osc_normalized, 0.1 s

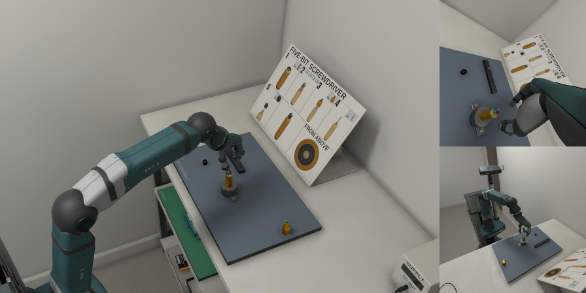R 592 52 137, 6 -18 -98, 94 33 0, 21, tips 16 22 125, 16 71 125, 6 44 74. Camera 4 -702 1068, 43 60 -67, 82 -57 1

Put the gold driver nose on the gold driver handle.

[0.019, -0.117, 0.012, 0.022, 0.002, -0.084, 0.57, 0.000, 0.000, 0.000, 0.000, 0.000, 0.000, 0.000, 0.000, 0.000]
